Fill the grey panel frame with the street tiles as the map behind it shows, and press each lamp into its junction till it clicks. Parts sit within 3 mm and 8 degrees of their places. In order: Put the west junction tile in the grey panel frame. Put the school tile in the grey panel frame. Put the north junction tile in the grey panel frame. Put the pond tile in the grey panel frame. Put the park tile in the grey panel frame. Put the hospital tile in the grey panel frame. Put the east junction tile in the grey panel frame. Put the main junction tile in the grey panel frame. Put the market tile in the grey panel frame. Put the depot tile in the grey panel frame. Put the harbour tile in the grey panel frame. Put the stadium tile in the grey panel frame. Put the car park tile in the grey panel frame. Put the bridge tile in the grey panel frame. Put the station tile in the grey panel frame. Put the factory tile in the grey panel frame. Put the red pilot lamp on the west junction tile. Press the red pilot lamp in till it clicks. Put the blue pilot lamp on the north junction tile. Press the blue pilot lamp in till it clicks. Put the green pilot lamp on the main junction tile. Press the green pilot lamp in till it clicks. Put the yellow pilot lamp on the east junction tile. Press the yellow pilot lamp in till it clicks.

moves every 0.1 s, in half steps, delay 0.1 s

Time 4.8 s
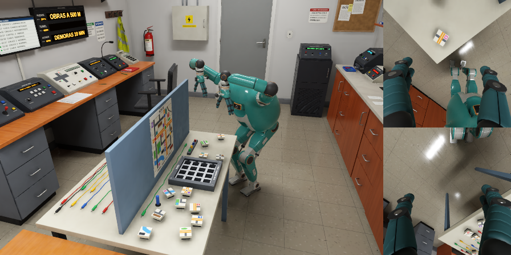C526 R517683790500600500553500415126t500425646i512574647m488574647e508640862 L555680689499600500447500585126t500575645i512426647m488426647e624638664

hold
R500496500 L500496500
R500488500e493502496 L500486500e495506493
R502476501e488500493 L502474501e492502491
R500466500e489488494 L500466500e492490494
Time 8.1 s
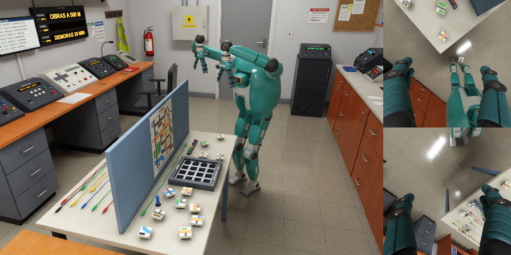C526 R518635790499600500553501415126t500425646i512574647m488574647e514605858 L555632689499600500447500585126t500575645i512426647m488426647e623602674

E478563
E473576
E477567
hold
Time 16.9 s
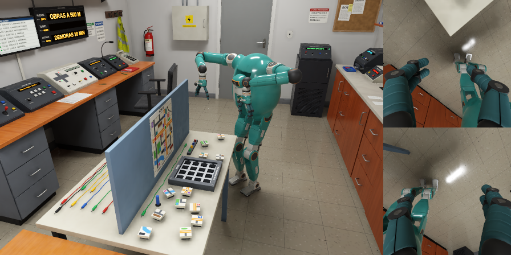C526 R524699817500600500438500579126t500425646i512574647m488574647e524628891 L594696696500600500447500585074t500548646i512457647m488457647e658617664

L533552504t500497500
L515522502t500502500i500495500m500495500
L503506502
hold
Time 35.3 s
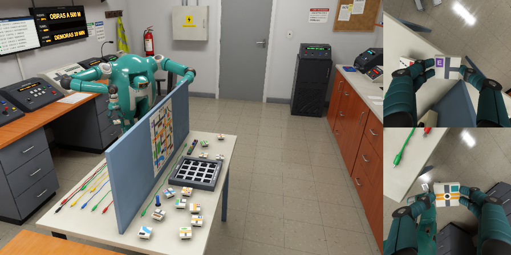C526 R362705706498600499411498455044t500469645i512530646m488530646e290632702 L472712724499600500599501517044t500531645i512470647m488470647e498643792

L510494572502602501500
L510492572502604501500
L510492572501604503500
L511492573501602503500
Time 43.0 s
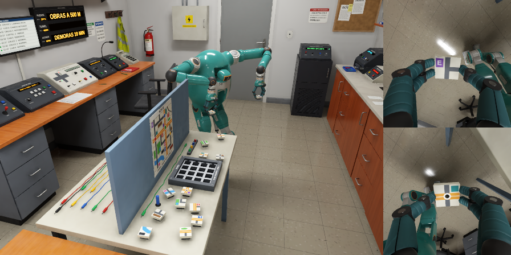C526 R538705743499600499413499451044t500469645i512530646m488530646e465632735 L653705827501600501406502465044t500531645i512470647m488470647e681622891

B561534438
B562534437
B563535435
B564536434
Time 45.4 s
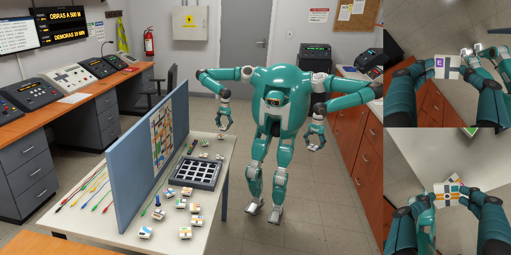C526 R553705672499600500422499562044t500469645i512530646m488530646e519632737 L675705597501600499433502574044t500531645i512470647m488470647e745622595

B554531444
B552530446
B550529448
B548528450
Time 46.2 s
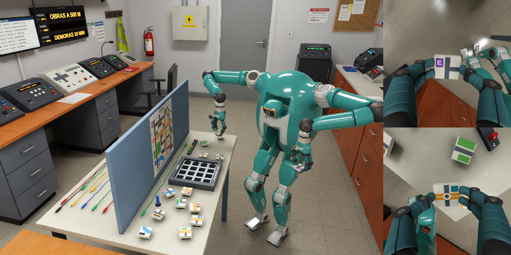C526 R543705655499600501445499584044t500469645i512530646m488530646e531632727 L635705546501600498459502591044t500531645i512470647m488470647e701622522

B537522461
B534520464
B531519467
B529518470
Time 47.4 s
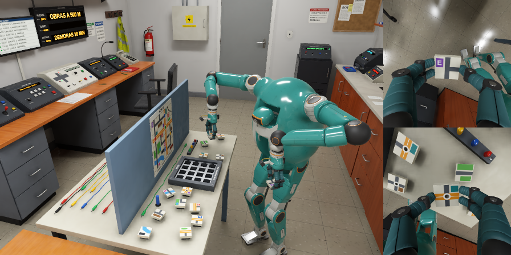C526 R531705644499600501468499595044t500469645i512530646m488530646e537632716 L593705515500600498483502599044t500531645i512470647m488470647e651622476

B504502496
hold
hold
hold
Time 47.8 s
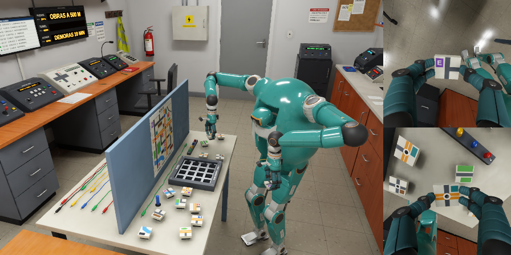C526 R530705643499600501469499595044t500469645i512530646m488530646e537632716 L590706514500600498485502599044t500531645i512470647m488470647e648622474

hold
hold
B500501499
B501503495
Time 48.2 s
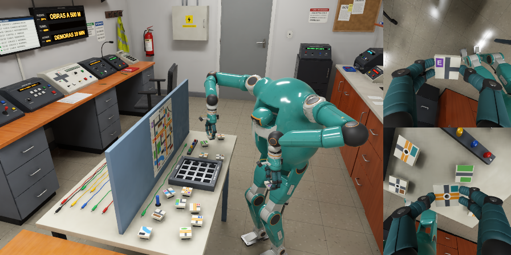C526 R530705643499600501469499595044t500469645i512530646m488530646e537632716 L590705514500600498485502599044t500531645i512470647m488470647e648622474

B504507489
B506512482
B508517475
B510521469
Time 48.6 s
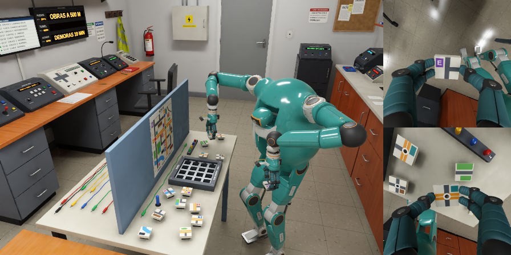C526 R531705644499600501472499596044t500469645i512530646m488530646e540632716 L588705513500600498488502599044t500531645i512470647m488470647e644622470

B512524464
B514527459
B516530454
B517532450
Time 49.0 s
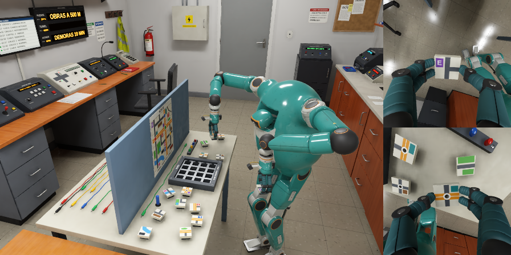C526 R535705642499600501482499598044t500469645i512530646m488530646e552632713 L577705506500600498498502600044t500531645i512470647m488470647e628622458

B518534447
B519536444
B519537443
B519537443
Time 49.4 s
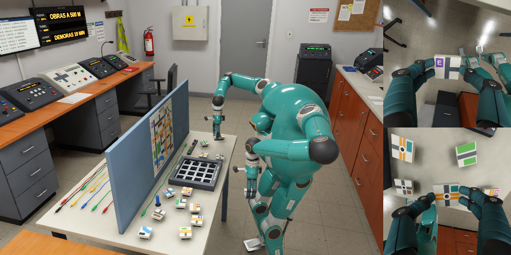C526 R539705640499600501498499600044t500469645i512530646m488530646e567632708 L560705499500600498514502599044t500531645i512470647m488470647e603622444

B519537443
B520536443
B519535445
B518534448
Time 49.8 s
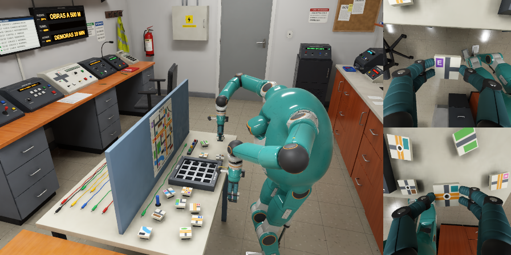C526 R544705637500600501515499599044t500469645i512530646m488530646e583632699 L540705494499600498531502595044t500531645i512470647m488470647e573622433

B516532452
B515529455
B513526460
B511522465
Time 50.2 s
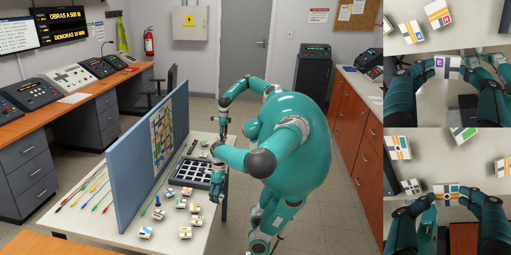C526 R548705633500600501529499596044t500469645i512530646m488530646e596632689 L523705493499600499544502590044t500531645i512470647m488470647e547622428

B509519471
B508515477
B505511484
B503506490
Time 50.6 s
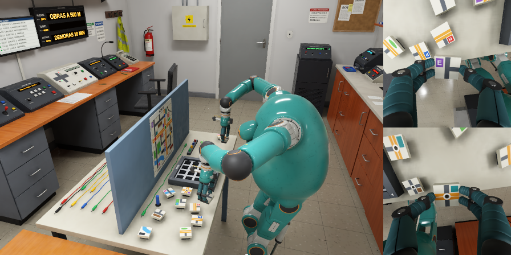C526 R550705631500600501538499593044t500469645i512530646m488530646e603632682 L512705494499600499552502585044t500531645i512470647m488470647e530622426

hold
hold
hold
hold
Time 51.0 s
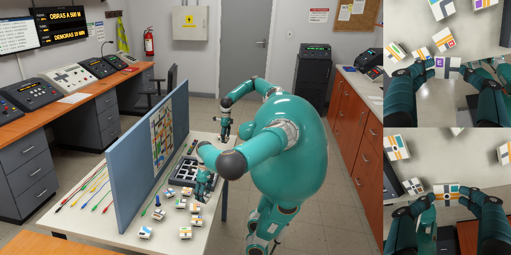C526 R550705631500600501540499592044t500469645i512530646m488530646e604632681 L510705494499600499554502584044t500531645i512470647m488470647e527622426

hold
R484502480
R466504455500498500500
R447504430500496500500
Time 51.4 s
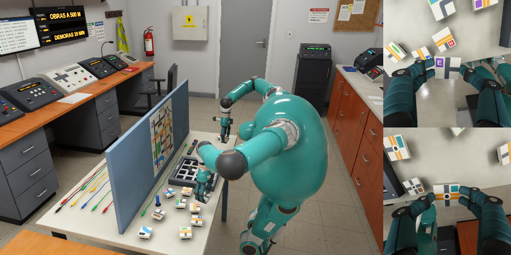C526 R549705630500600501539499592044t500469645i512530646m488530646e602633681 L510705494499600499554502584044t500531645i512470647m488470647e527622426

R431504412500496500500
R424506401500496500500
R423506399500496500500
R424506401500496500500
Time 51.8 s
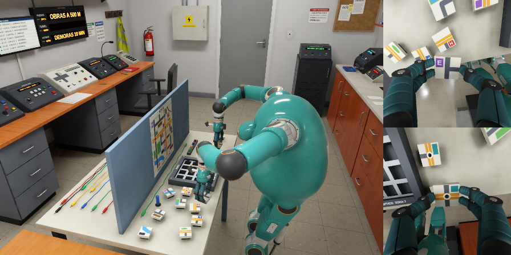C526 R536707612500600501537499593044t500469645i512530646m488530646e580645672 L510705494499600498554502584044t500531645i512470647m488470647e527622426

R424506401500496500500
R423506399500496500500
R424506401500496500500
R424506401499494502500
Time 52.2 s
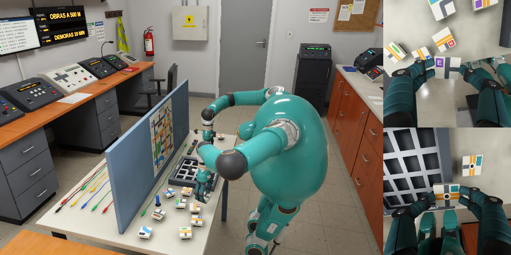C526 R519708591501600502534498594044t500469645i512530646m488530646e557651654 L510705494499600498554502584044t500531645i512470647m488470647e527622426

R424506401499494502500
R424506401
R425506405501496502500
R437506418501496502500
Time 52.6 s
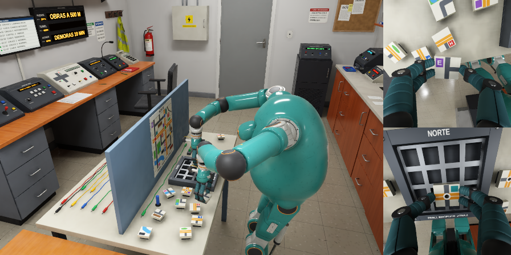C526 R503709569501600502531498595044t500469645i512530646m488530646e543652631 L510705494499600498554502584044t500531645i512470647m488470647e527622426

R451506437
R471508465499498502500
R487510485
hold
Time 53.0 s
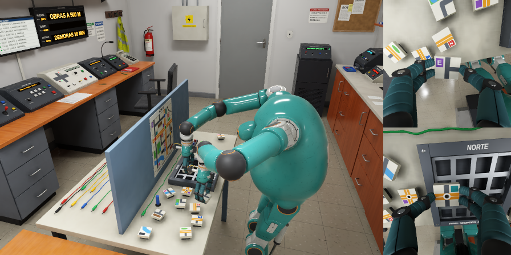C526 R492711556501600502529498596044t500469645i512530646m488530646e537650614 L510705494499600499554502584044t500531645i512470647m488470647e527622426

hold
hold
hold
hold
R504516499
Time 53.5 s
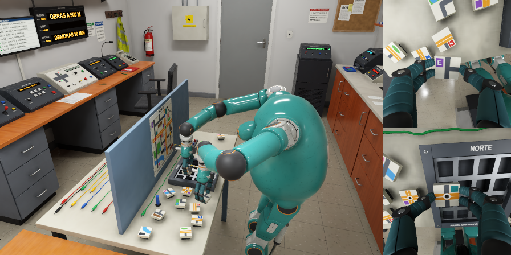C526 R492712555500600502528498596044t500469645i512530646m488530646e537650614 L510705494499600499554502584044t500531645i512470647m488470647e527622426

R508532498
R506536498499498498500
R502528499
R500522500500500500500
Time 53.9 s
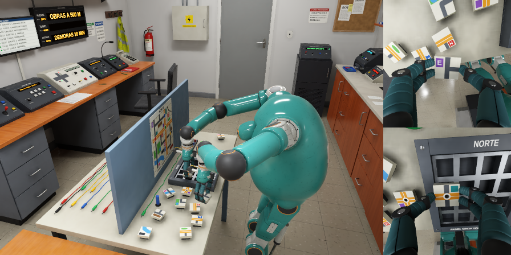C526 R493717555501600502528498596044t500469645i512530646m488530646e538653613 L510705494499600499554502584044t500531645i512470647m488470647e527622426

R502518499
hold
R500504500
hold
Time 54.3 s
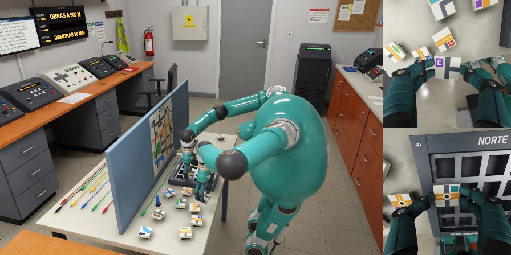C526 R493720555500600501528499596044t500469645i512530646m488530646e538654613 L510705494499600499554502584044t500531645i512470647m488470647e527622426

hold
R500504500t500507499i500495499m500495499
Rt500501500i500499500m500499500
Rt500498500i500501500m500501500
R500500500t500497500i500502500m500502500 L497500505
R500488500t500495500i500503500m500503500 L488502524500496500500
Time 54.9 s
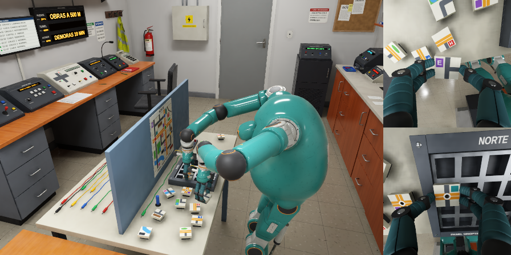C526 R493720555500600501528499596046t500468645i512531646m488531646e538655613 L510705494499600499554502584044t500531645i512470647m488470647e527622426

R501476504500494500500t500491500i500508500m500508500 L474502549500494500500
R511470530500472500500t500490500i500509500m500509500 L460504580500490500500
R524474564500446500500t500493500i500508500m500508500 L452508601500486500500
R538484597500426500500 L448508615500484500500
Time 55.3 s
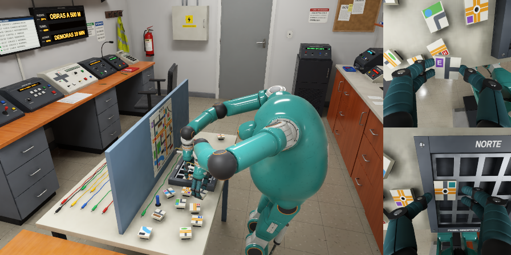C526 R494716557500600501519499598060t500460645i512537646m488537646e538652616 L505706504499600499550502586044t500531645i512470647m488470647e519627434

R546496618500414500500 L446508615500484500500
R550502625502408499500 L446508615501486502500e449524612
R550500625502406499500 L445508613501486502500
R550500625499406498500 L445508613501484502500
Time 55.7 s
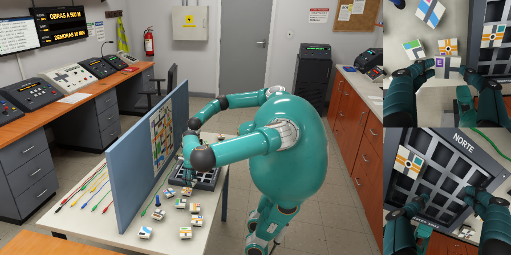C526 R503714580499600501460498592067t500457645i512541646m488541646e546649641 L494708529500600498540502592044t500531645i512470647m488470647e505634457

R549500621499408498500 L446508611500484500500t500487497i500511497m500511497
R543504606500420500500 L455508596501488502500
R534504584502436499500 L465508573501492502500
R521506552502458499500 L479510541501494502500
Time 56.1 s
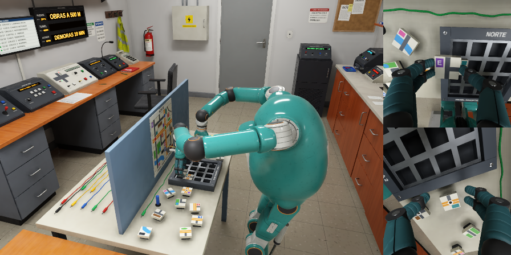C526 R513715606498600500413498548067t500457645i512542646m488542646e562643661 L483710552500600498530502595044t500531646i512470646m488470646e501638482

R509508523500480500500 L488510518
R502506508
R501502502500498500500
hold
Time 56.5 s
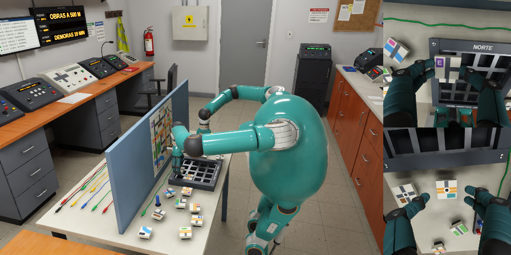C526 R516716613498600500405498530067t500457645i512542646m488542646e568642666 L480711558500600498527502596044t500531646i512470646m488470646e501640488

hold
hold
R501512502t500505500i500495500m500495500 L501516504
R501526504 L500530506500502500500
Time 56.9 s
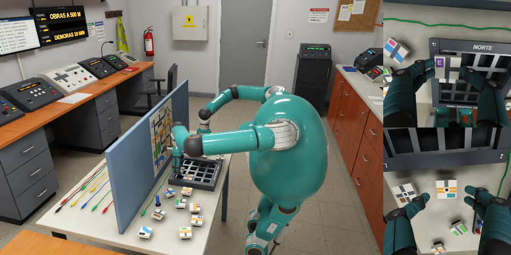C526 R516716613498600500405498530067t500457645i512542646m488542646e568642666 L480711558499600498527502596044t500531646i512470646m488470646e501640488

R501534504t500505500i500495500 L500534506
R501534502t500505500i500495500m500495500 L499528502
R502528501t500505500i500495500m500495500 L500522500
R500518500t500505500i500495500 L502516499
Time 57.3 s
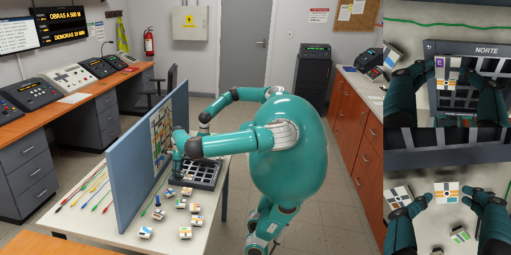C526 R516723614498600500405498530056t500463645i512536646m488536646e568645665 L480718559500600498528502596044t500531646i512470646m488470646e501643490

R500508500t500505500i500495500m500495500
Rt500505500i500495500m500495500 L500504500
R500500500t500505500i500495500
Rt500501500i500499500m500500501
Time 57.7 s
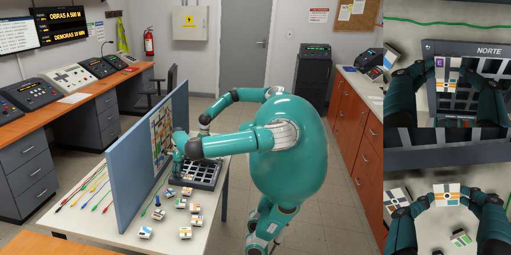C526 R516725614498600500405498530046t500468646i512531647m488531646e568646665 L480719559499600498528502596044t500531646i512470646m488470646e501644490

Rt500505499i500496500m500497500
Rt500511497i500493498m500492498
Rt500514497i500490498m500490498
Rt500513497
Rt500514497i500489498m500490498 Lt500490498i500508498m500508498
Rt500513497 Lt500497500i500503500m500503500
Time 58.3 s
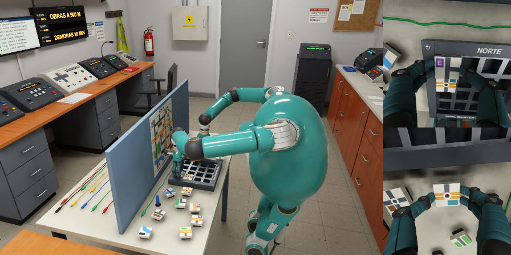C526 R516725614498600500405498530044t500469645i512530646m488530646e568646665 L480719559499600498528502596044t500531646i512470646m488470646e501644490

R500496500 L500504500t500501500i500499500m500499500
R500474500 L500502500t500502500i500498500m500498500
R497448497 L500500500t500503499i500496500m500496500
R479430479500498500500 L499488498t500503499i500495500m500495500
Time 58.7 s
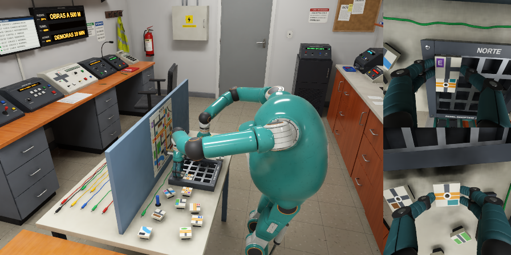C526 R517721614498600500405498530044t500470645i512530646m488530646e568645665 L480719559499600498528502596047t500534646i512469646m488469646e501644490

R461428457 L498476494t500510499i500488500m500488500
R437452431 L499470475502494499500t500508500i500490500m500491500
R421484414 L502474449502488499500i500493500
R415500406 L503486416500488500500
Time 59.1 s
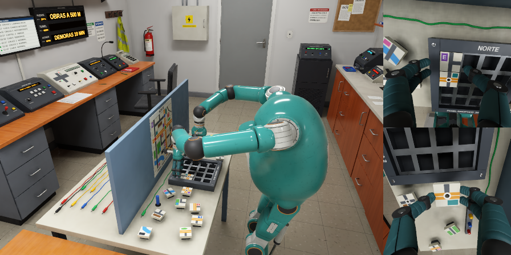C526 R506709603498600500404498529044t500470645i512530646m488530646e560640660 L480715556499600499525501597065t500542645i512459646m488460646e501642487

R415502408 L505494393500490500500
R430504422 L508500381499492498500i500500501m500499501
R448506440 L507500379499492498500
R470512467 L506500382500492500500
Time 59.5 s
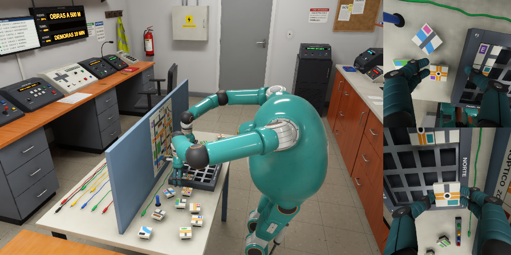C526 R490710585499600500404499529044t500470645i512530646m488530646e544642639 L481714533500600499518501598068t500543645i512458646m488458646e503639467

R488514489 L505500386500492500500
R498510501 L506502405499492498500
L505504430
L501506460498498501500
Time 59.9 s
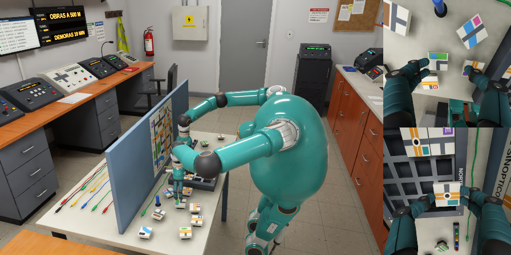C526 R487712582498600500404498529044t500470645i512530646m488530646e542643634 L482714510500600499512501599068t500543645i512458647m488458647e511635446

L501508481498498501500
hold
R500500500
hold
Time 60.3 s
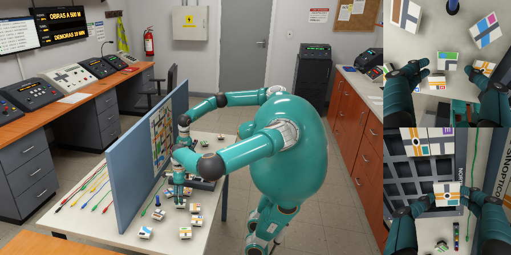C526 R487712582498600500404498529044t500470645i512530646m488530646e542644634 L482715506500600498512502599068t500543645i512458647m488458647e513634442

L498502501
hold
hold
hold
R502516501500498500500 L502512499t500495500i500505500m500505500
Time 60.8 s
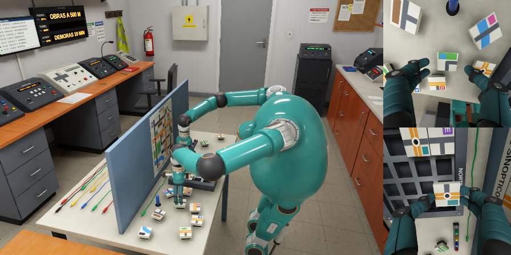C526 R487712582498600500404498529044t500470645i512530646m488530646e542644634 L482715506500600498511502599068t500543645i512458647m488458647e513635443

R506530500 L502524499e497506505
R506536500499498498500 L500532500t500495500i500505500
R502530499500498500500 L498532501t500495500i500505500m500505500
R500524500 L502528499t500495500i500505500m500505500
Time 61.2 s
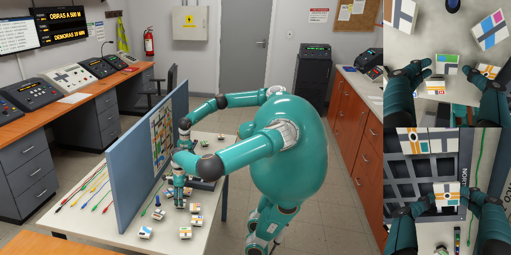C526 R488718582499600500404499528044t500470645i512530646m488530646e542646633 L482720507500600498512502599059t500538645i512463647m488462647e512636443

R500516500 L502518499t500495500i500505500m500505500
R500508500 L500508500t500495500i500505500m500505500
Lt500495500i500506500m500506500
Lt500495500i500506500m500506500
